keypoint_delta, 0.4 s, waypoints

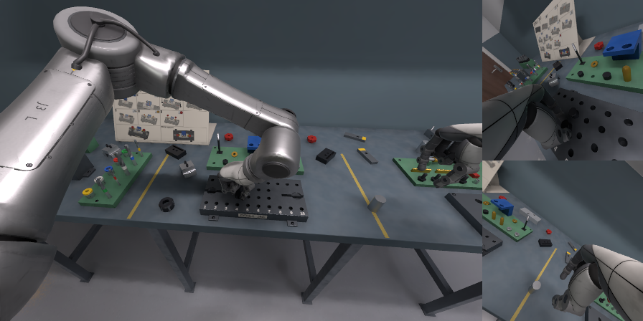R 412 279 287, 0 100 0, 9 0 100, 20, tips 14 25 134, 17 75 135, 7 47 80, -11 43 71. L -10 417 345, 1 100 1, 83 0 -56, 6, tips 16 -35 134, 17 -66 135, 7 -48 68, -11 -47 60. Base. Head 5 40. Camera 464, 0 65 76, 100 0 0

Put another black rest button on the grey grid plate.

R500500500500500500499500500t500501500i500501500m500500501r500500500 L500501500504499497496499502t500501499i500498500m500501500r500501500
